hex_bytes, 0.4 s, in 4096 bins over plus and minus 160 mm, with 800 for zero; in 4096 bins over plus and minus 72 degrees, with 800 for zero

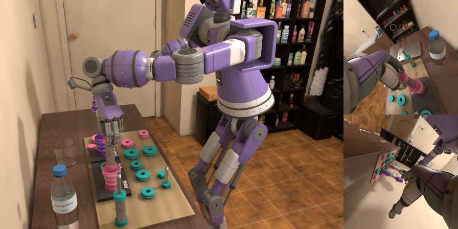R -162 474 1515, -80 15 -59, 59 0 -81, 96, tips 15 -12 123, 21 106 124, 4 106 125, -13 107 122. L -185 465 813, 0 100 0, -55 0 84, 30, tips 15 -24 125, 24 -68 126, 7 -69 126, -10 -40 66. Base. Camera 677, 1 42 91, 100 -3 0

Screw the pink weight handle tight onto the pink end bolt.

8008008008008008000008008008008008008008008008008008008008017F680580280ABDADAF8177927CE7FB80C7E27F28037E08008077DD800800800
